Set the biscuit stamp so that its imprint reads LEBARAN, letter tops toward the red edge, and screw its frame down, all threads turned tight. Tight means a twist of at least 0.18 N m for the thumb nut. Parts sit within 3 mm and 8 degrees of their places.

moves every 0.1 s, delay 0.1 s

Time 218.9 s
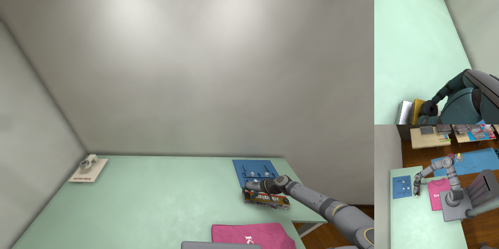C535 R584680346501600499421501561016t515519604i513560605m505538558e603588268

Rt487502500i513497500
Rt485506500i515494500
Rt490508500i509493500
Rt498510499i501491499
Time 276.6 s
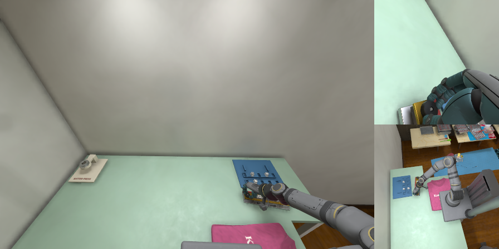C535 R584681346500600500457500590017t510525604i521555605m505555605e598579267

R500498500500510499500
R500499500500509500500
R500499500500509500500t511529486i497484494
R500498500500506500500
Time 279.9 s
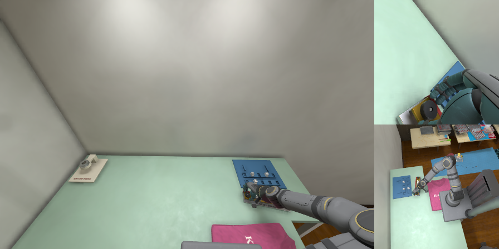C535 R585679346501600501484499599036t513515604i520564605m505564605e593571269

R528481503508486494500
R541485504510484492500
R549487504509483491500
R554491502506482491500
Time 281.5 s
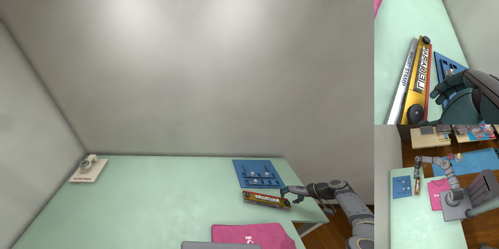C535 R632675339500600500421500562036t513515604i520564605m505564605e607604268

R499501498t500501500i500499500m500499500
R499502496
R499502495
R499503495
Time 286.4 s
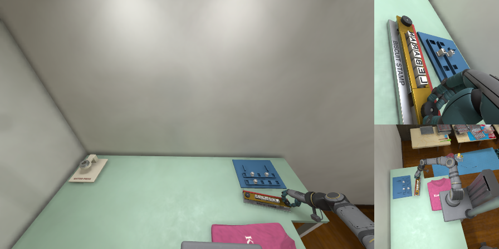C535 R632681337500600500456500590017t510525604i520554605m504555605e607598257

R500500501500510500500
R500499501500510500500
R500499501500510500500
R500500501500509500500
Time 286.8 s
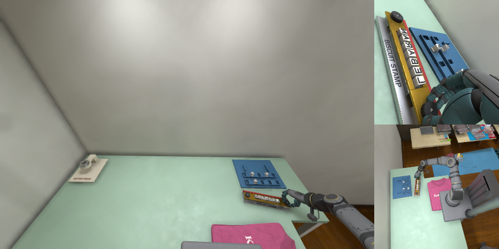C535 R632681337500600500467500594017t510525604i521553605m504555605e606595256

R500500501500507500500
hold
Rt511531485i496485494
hold
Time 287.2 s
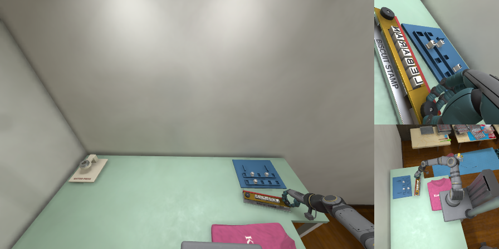C535 R632681337500600500474500597016t510525604i522554605m504554605e605594256

hold
R500500501499503500500
R500500501499506500500
R500500501500508500500
R500499501500509499500t512530485i496484493m501485493
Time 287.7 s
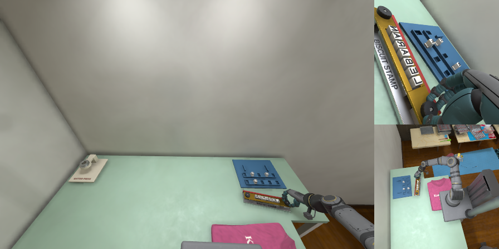C535 R632681337500600499478500598016t510525604i522554605m504554605e605593256

R500499501500509500500
R499500501500508500500
R499500501500505500500
hold
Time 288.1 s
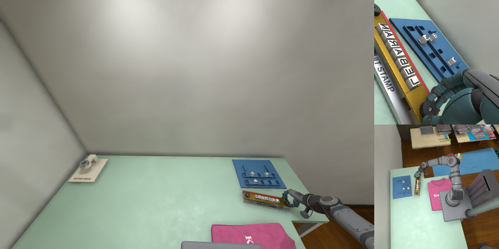C535 R632681337500600500488500599017t510525604i521554605m506554605e604590255

Rt513531485
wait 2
R498499501499503500500
R498499501500506500500
R498500501500508500500t514531484i496483493
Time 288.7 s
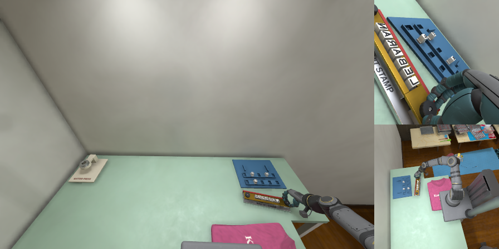C535 R632681337500600500492500600017t510525604i521554605m506554605e604589256

R498500500500508500500
R498499501499508500500
R498499501499508500500
R499499501500506500500
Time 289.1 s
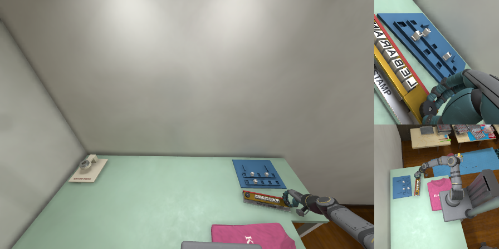C535 R632681337500600500502500600017t510525604i521554605m506554605e603587257

Rt515532484
hold
hold
R499500501500500500500
hold
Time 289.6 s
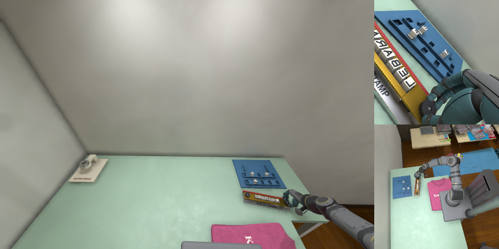C535 R633681337500600500504500600016t511525604i521554605m506553605e602586257

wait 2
Rt511528487i496484494m499489495
R496500501499501501500t506512496i498493498m499495498
Rt500499500i500501500m500501500
hold
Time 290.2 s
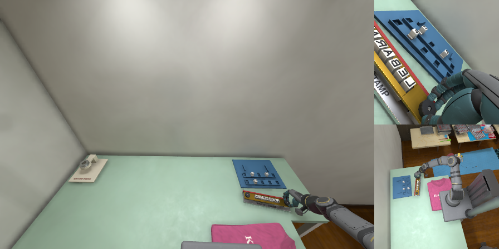C535 R632681337500600500504500600018t510523604i521555605m505553605e602586257

Rt502499500i500502500m501502500
Rt502499500i500502500m500502500
Rt502496500i500505500m500505500
Rt502493500i500507500m500508500
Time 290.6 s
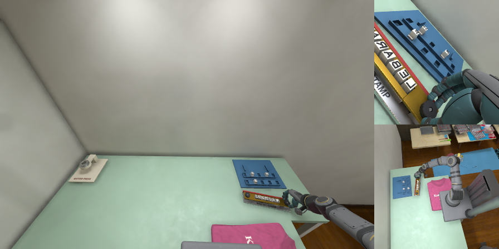C535 R632681337500600500505500600024t511520604i521558605m506557605e602586257

Ri499504500m500508500
Rt501497500i499502500m500504500
R500497500500498500500i499501500
R500492500500494500500
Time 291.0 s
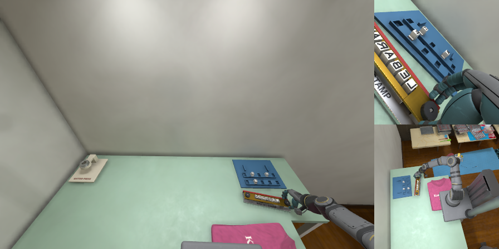C535 R632680337500600500504500600035t513515604i520562605m506563605e602586257

R500489500500489500500
R500490501500483500500
R500493501500480500500
R500495501500478500500
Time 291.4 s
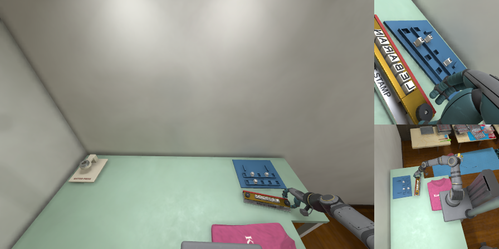C535 R632677337500600500485500599035t513515604i520563605m506563605e604589255

R500496500500478500500
R500496500500478500500
R500497501500482500500
R500498501500489500500
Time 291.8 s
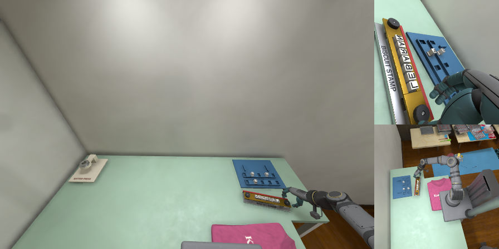C535 R632676337500600500458500591035t513515604i520563605m506563605e606594257

hold
hold
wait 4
R500501501
hold
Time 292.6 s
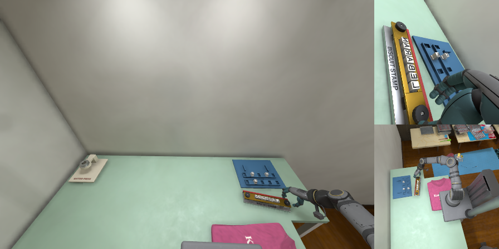C535 R632675337500600500455500589035t513515604i520563605m506563605e606595257

hold
hold
R499503500
R500506500
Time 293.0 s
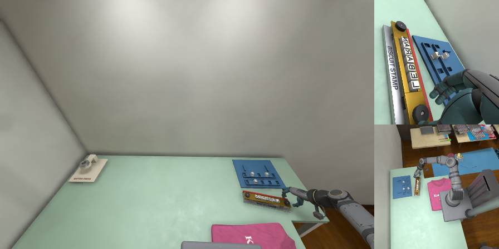C535 R632676337500600500455500589035t513515604i520563605m506563605e606595257

R500508500
R500508501
R500508501
R500508501
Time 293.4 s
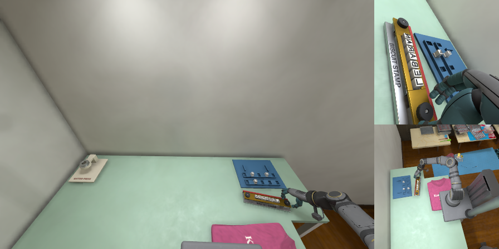C535 R632679337500600500455500589035t513515604i520563605m506563605e606597258

R499506500
R499503500
hold
hold
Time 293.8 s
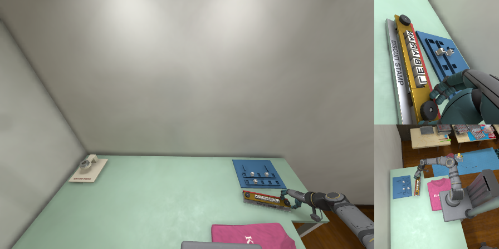C535 R632681337500600500455500589035t513515604i520563605m506563605e607598258

R500500501t500502500i500498500m500498500
Rt500508500i500492500m500492500
Rt500511500i500489500m500488500
Rt500510500i500490500m500489500
Rt500502500i499500500m500499500
R500500500t501514496i499496498m499496497
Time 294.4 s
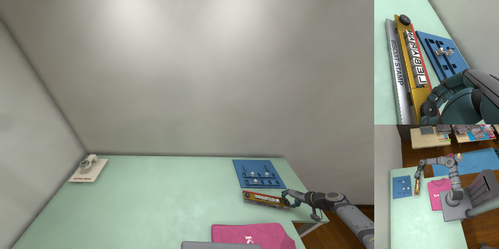C535 R632681337500600500455500589020t513522605i521555606m506555606e607598258

Rt503526490i498490496m499490494
Rt503530487i498486495m499487493
Rt503528488
Rt503530486i498483494m499484493
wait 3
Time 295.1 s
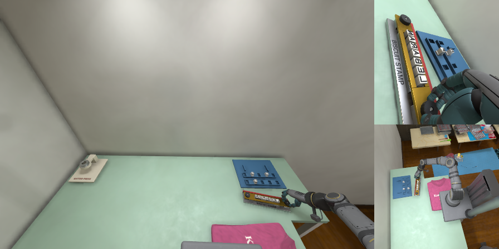C535 R632681337500600500455500589017t513525604i521554605m504554605e607598258

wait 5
R499499501500505500500
R499499501500510500500
R500499501500512500500
R500499501500511500500
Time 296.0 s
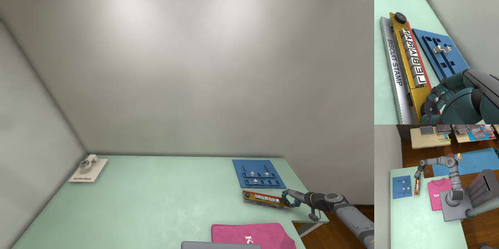C535 R632681337500600500462500593017t512525604i521554605m504554605e606597257

R500499501500510500500
R500499501500509500500
R500499501500508500500
R500499501500508500500
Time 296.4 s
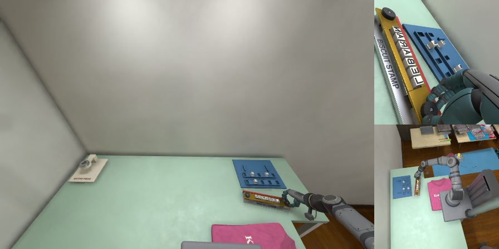C535 R632681337500600500475500597016t509525604i522553605m504554605e605594256

R500499501500508500500
R501499501500507500500
R501499501500505500500t509530486
hold
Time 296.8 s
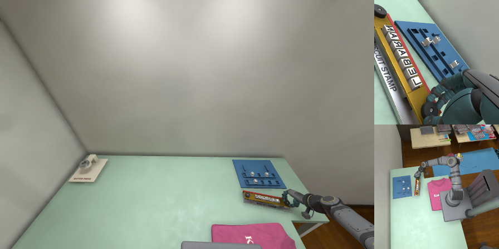C535 R632681337499600500483500599016t508525604i522552605m504554605e605592256

hold
hold
R501499501499504499500t511530486i496485494
R501499501499507499500
R501499501500509500500
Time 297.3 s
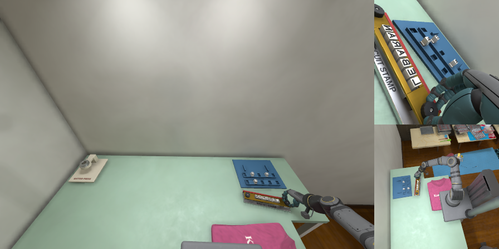C535 R632681337500600500485500599016t508525604i522552605m504554605e604591256

R501499501500509500500
R501499501500508500500
R500499501500506500500t512531486i495484494
R501499501500504500500
